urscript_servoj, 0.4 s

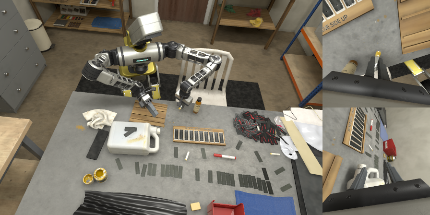R joints 122 16 -132 131 14 -64 45, 454 7 863, 83 41 -39, 40 6 92, 55. L joints 90 56 -92 118 -89 90 8, 371 215 776, -6 2 -100, -81 -59 4, 10. Torso joints 242. Base. Camera 1096 -170 1848, -56 18 -81, 25 97 4
servoj([2.1289, 0.2782, -2.3025, 2.2907, 0.2447, -1.1183, 0.7841]) # right
rq_move(127) # right
servoj([1.5667, 0.9783, -1.6097, 2.0662, -1.5462, 1.5762, 0.1419]) # left
rq_move(232) # left
set_torso([0.242])
set_base([0.000, 0.000, 0.0000])

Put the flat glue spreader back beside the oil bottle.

servoj([2.1201, 0.2953, -2.2974, 2.2870, 0.2405, -1.1121, 0.7657]) # right
servoj([1.4678, 1.0926, -1.6691, 2.1531, -1.7129, 1.4414, 0.0020]) # left
rq_move(255) # left
set_base([0.000, 0.000, 0.0001])
